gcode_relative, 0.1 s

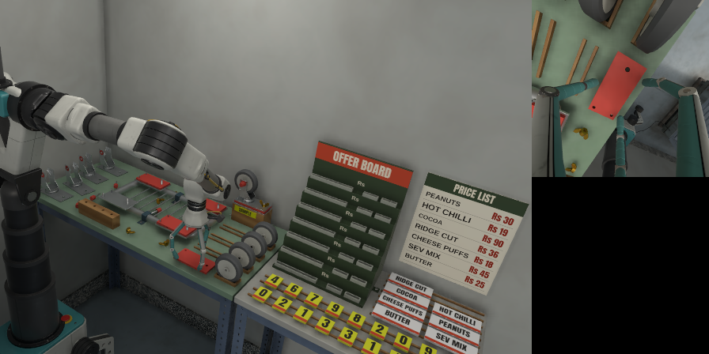R 258 -519 31, 0 -1 -100, -100 0 0, 94, tips 0 -54 200, 46 27 199, -46 27 199. Base. Camera -736 -1220 981, 81 38 -45, 49 -86 13

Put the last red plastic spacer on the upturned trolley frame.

G91 G1 X0.6 Y0.4 Z-2.6 A0.0 B0.0 C0.0 S94.7
